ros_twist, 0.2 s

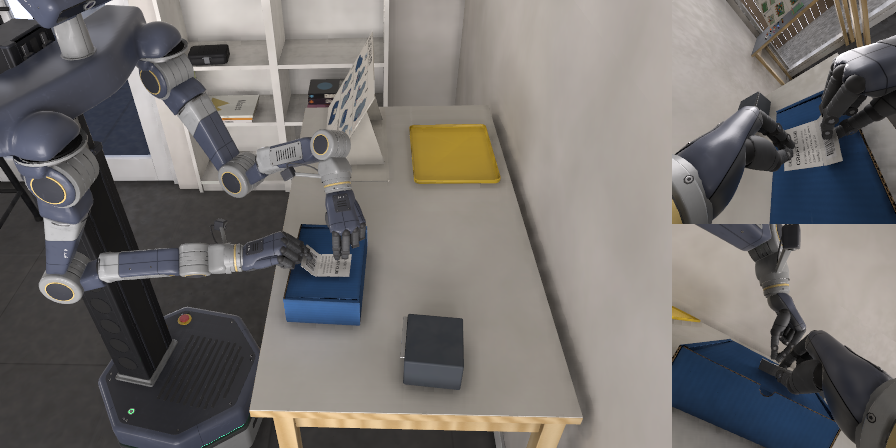R 490 -67 892, 71 32 -62, 63 11 77, 0, tips 15 44 123, 16 55 125, 6 45 62, -10 43 56, -22 42 51. L 565 -45 902, 4 -9 -99, -44 89 -10, 0, tips 15 -41 124, 23 -50 125, 7 -50 125, -10 -41 61, -21 -40 55. Base. Camera 821 -925 1768, -22 73 -65, 97 25 -5

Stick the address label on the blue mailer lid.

right_twist: {linear: {x: 0.000, y: 0.000, z: 0.000}, angular: {x: 0.00, y: 0.00, z: 0.00}}
right_gripper: {position: 0.000}
right_thumb: {thumb_x: 0.000, thumb_y: 0.000, thumb_z: 0.000}
right_index: {index_x: 0.000, index_y: 0.000, index_z: 0.000}
right_middle: {middle_x: 0.000, middle_y: 0.000, middle_z: 0.000}
right_ring: {ring_x: 0.000, ring_y: 0.000, ring_z: 0.000}
right_little: {little_x: 0.000, little_y: 0.000, little_z: 0.000}
left_twist: {linear: {x: -0.008, y: -0.037, z: -0.073}, angular: {x: 0.00, y: 0.00, z: 0.00}}
left_gripper: {position: 0.000}
left_thumb: {thumb_x: 0.000, thumb_y: 0.000, thumb_z: 0.000}
left_index: {index_x: 0.000, index_y: 0.000, index_z: 0.000}
left_middle: {middle_x: 0.000, middle_y: 0.000, middle_z: 0.000}
left_ring: {ring_x: 0.000, ring_y: 0.000, ring_z: 0.000}
left_little: {little_x: 0.000, little_y: 0.000, little_z: 0.000}
cmd_vel: {linear: {x: 0.000, y: 0.000}, angular: {z: 0.00}}
